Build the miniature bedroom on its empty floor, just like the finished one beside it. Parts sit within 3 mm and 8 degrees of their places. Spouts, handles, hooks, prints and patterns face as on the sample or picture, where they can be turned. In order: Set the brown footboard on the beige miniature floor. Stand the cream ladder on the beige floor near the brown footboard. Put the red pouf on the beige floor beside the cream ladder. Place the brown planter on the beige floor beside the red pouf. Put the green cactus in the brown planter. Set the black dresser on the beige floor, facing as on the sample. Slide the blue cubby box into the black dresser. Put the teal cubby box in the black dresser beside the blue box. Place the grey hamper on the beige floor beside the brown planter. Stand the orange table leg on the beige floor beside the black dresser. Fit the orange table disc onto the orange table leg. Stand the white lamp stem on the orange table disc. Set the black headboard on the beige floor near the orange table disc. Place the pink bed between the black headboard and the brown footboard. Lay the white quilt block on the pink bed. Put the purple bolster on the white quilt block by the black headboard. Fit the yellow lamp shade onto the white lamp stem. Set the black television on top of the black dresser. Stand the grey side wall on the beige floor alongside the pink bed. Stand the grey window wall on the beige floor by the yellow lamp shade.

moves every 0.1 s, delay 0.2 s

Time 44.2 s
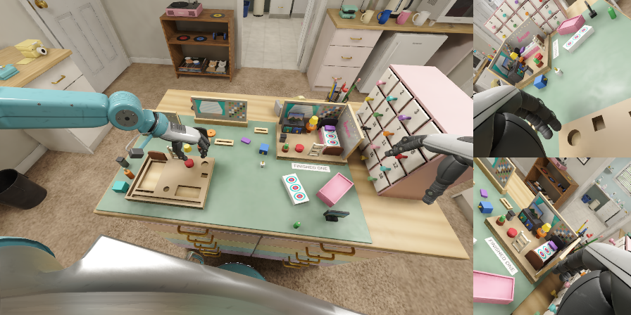C554 R593581300500600500490500599096t515488623i521606624m504606625e633536213 L467609333501600502403501476040t515481625i524426625m507425625e386535298 E514554

L516499511499518500500
L509500513499518500500
L502501515500518500500e518505513
L495501518501519501500
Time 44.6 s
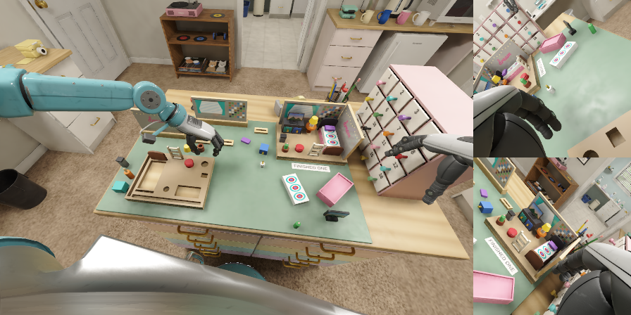C554 R593581300500600500490500599096t515488623i521606624m504606625e633536213 L476609338500600500400500505040t515480625i524426625m507425625e395538306 E514554

L490502520500518501500
L485504520500517500500
L483505520500516500500
L483507517500514501500
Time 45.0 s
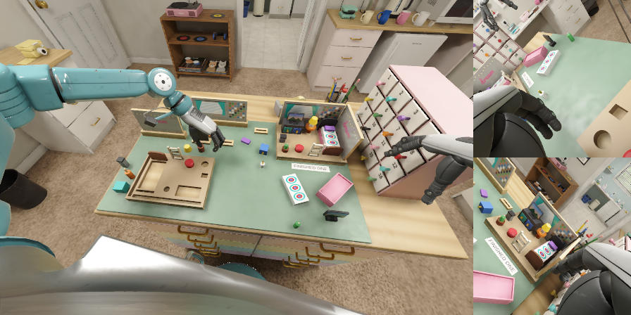C554 R593581300500600500490500599096t515488623i521606624m504606625e633536213 L472610346500600500405500531040t515480625i524426625m507425625e401541310 E514554

L486509514500511501500
L490511509501507500500
L494513505501504500500
hold
